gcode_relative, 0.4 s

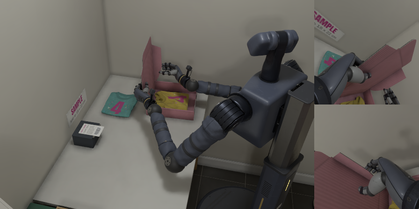R 742 -51 190, 82 57 0, 57 -82 1, 60, tips 15 10 124, 21 84 125, 4 85 126, -12 85 122, -28 87 109. L 672 146 211, 57 -82 0, -82 -57 0, 0, tips 15 -39 125, 21 -53 126, 4 -54 124, -12 -52 122, -27 -50 109. Base. Camera -474 1068 1264, 58 -51 -63, -66 -75 0

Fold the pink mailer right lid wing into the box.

T1 G91 G1 X-9.0 Y-4.3 Z7.6 A-2.3 B-4.0 C4.5 S39.6
T1 M100 (thumb) 0.5 19.6 -2.4
T1 M100 (index) 0.0 -9.4 -0.4
T1 M100 (middle) -0.2 -4.6 -1.4
T1 M100 (ring) 0.0 -5.9 0.0
T1 M100 (little) -0.1 -6.0 0.0
